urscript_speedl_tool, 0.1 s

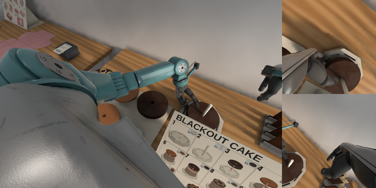R 385 347 276, 1 100 1, 53 -1 85, 17, tips 15 25 125, 15 70 126, 7 43 75. L 249 562 364, 62 45 -64, 32 -89 -32, 31, tips 15 -17 125, 16 -84 125, 6 -43 73. Base. Head 52 52. Camera 1485, 0 79 61, 100 0 0

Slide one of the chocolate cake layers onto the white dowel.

speedl(in_tool([0.000, 0.000, 0.000, 0.00, 0.00, 0.00]), a=5) # right
rq_move(210) # right
set_thumb([0.000, 0.000, 0.000]) # right
set_index([0.000, 0.000, 0.000]) # right
set_middle([0.000, 0.000, 0.000]) # right
speedl(in_tool([0.004, -0.019, -0.040, 0.00, 0.00, 0.00]), a=5) # left
rq_move(176) # left
set_thumb([0.000, 0.000, 0.000]) # left
set_index([-0.005, 0.009, 0.000]) # left
set_middle([0.000, 0.000, 0.000]) # left
set_base([0.000, 0.000, 0.00])
set_head([0.00, 0.00])
